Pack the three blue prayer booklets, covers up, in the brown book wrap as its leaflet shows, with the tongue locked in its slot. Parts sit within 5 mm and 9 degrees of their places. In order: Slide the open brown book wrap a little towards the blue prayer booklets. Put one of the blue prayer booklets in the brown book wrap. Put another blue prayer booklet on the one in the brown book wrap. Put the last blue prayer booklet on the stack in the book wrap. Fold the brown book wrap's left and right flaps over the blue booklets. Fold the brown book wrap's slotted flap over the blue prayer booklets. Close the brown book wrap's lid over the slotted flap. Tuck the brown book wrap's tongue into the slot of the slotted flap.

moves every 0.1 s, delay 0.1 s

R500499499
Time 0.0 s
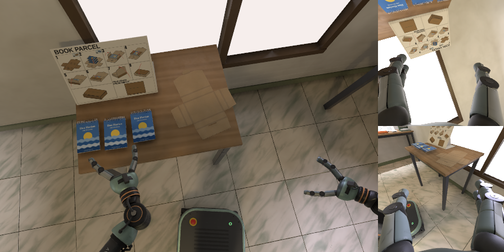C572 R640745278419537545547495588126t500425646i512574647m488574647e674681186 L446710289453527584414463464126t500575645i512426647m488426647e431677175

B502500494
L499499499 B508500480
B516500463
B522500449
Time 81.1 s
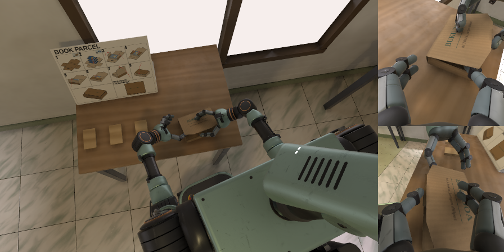C572 R525771338416550480470487594065t500458646i512540646m488539646e606715281 L498776339559562551567497426093t500555645i512446646m488446647e495715241

hold
R501501500500500500500 L492501505t500500501i500493500m500493500
Rm500501500 L483498510t500511501i500484500m500485500
R501503500502500501500 L476497506t500515501i500486501m500485501
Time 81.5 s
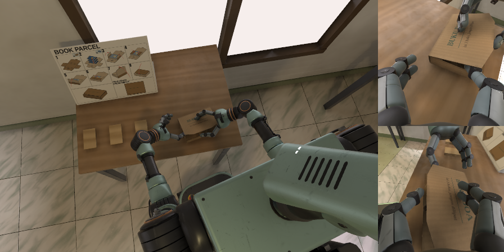C572 R526771338416550480470486594067t500457646i512540646m488541647e606715281 L495775341558563552567498426103t500559646i512439647m488439647e492714243

R501504499505500501500 L477498496501501502500t500511502i500488501m500488500
R502504497505501501500t500502499 L495503482501508500500t500504501i500493500m500493500
R502503496504501502500m500499500 L512506473502514499500t500505499
R502502497m500498500 L512505480502510500500t500505498
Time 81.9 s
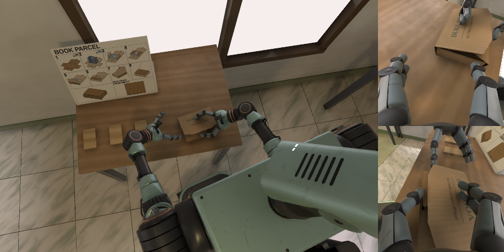C572 R525772338415550484471480593066t500458645i512540646m488543646e607715280 L490776337562562547561499421126t500570648i512426647m488426647e488714242

R502501499501500500500t500501500m500497500 L505501493
Rm500496500 L501499500500501500500
Rm500495500
hold
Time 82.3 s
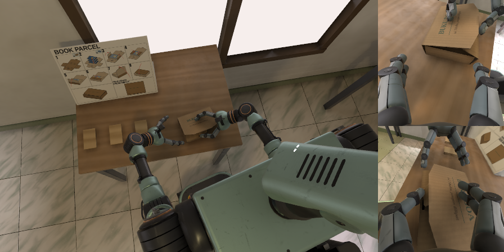C572 R526773337414549485471478593066t500459645i512540646m488543646e607715279 L493777334565562544556500417126t500575646i512426647m488426647e488714241

Rm500495500 L500499499
Rm500495500 Lt500509495i500492495m500492495
Rt500501501m500494500 Lt500517489i500483489m500484489
R501501499499500500500 Lt500524482i500475484m500475484
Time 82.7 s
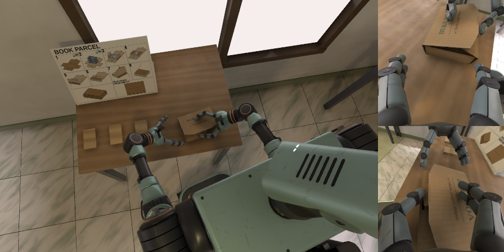C572 R526773338414549485471477593066t500459645i512540646m488543646e607715279 L492777334565562544556500417126t500579643i512423645m488422645e488714241

Lt500520484i500478485m500478485
Rm500493500
Li500494496
hold
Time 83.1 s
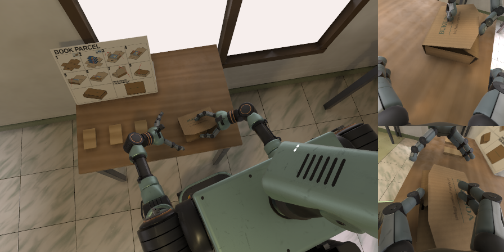C572 R526773338414549485471477593066t500458646i512540646m488542647e607715279 L493777334565562544556500417126t500601626i512400630m488399629e488714241

Rt500501500m500493500
Rm500492500
R501500499498500499500 L508501501500503500500t500491508i500510506m500510506
R501500499496500499500 L521503505501508500500t500488510i500514508m500513508
R501500499496500499500 L530505507502511499500t500488510m500513509
